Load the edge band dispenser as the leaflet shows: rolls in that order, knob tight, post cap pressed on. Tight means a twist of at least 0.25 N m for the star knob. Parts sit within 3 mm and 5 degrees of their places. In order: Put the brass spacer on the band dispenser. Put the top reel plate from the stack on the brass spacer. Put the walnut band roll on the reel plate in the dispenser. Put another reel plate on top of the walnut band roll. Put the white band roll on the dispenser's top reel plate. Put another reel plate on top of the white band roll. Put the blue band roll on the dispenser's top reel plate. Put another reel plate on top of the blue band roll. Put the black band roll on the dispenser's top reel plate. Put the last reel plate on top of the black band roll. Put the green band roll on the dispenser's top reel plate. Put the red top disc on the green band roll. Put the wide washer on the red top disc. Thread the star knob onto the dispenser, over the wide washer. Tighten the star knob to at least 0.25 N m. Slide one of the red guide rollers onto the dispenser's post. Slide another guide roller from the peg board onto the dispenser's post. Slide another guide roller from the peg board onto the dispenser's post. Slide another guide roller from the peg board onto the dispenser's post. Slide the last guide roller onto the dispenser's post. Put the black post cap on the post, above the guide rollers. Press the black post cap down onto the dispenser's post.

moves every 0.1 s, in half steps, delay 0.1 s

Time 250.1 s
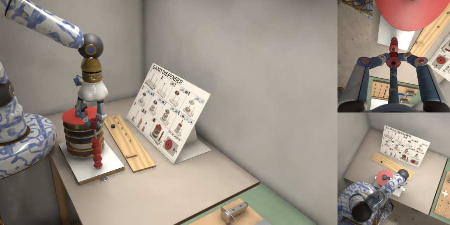C528 R444619455498600500595502531018t500482646i515508646m486508646e373522439

R500520500
R500526500
R500532500
R500532500
R500526500t500507497i493496497m506495497
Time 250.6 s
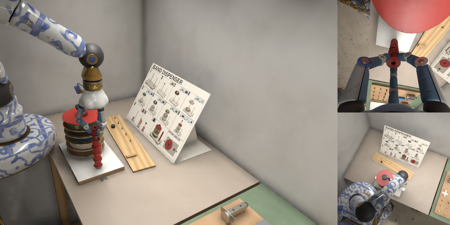C528 R444627456498600500595502530018t500482646i515508646m486508646e376524437

Rt500502499i497499499m502498499
Rt500499500i501500500m499500500
R500498500t500499500i501500500m499501500
R500496500t500498500i502501500m498501500
Rt500498500i502501500m498501500
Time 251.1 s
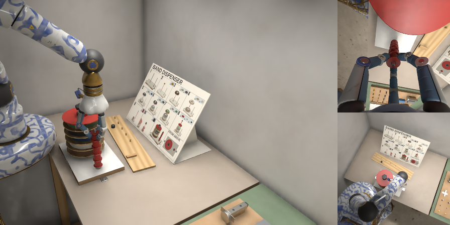C528 R444630456498600500595502531021t500481647i517509646m484508646e378525436

Rt500494500i505503500m494503500
R500498500t500491500i508505500m491506500
hold
Rt500495500
Rm497502500
